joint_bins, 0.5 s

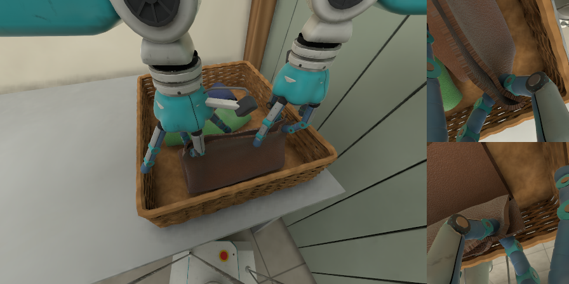R joints 57 39 -71 105 69 -88 -141, 379 -146 147, -7 -3 -100, -80 -59 7, 0, tips 0 -7 119, 75 0 122, 0 7 120, -75 0 122. L joints 59 23 -74 106 65 -90 123, 320 42 147, -6 -1 -100, -84 -54 6, 1, tips 0 10 121, 85 0 118, 0 -5 118, -85 0 118. Torso joints 572. Base. Head 0 52. Camera 152 0 380, 62 0 -78, 0 -100 0

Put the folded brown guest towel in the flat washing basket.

133 109 125 83 137 130 102 0 128 128 128 128 128 128 128 128 128 128 128 128 123 130 133 99 138 140 99 0 128 127 128 128 128 128 128 128 128 128 128 128 128 128 128 128 128 128
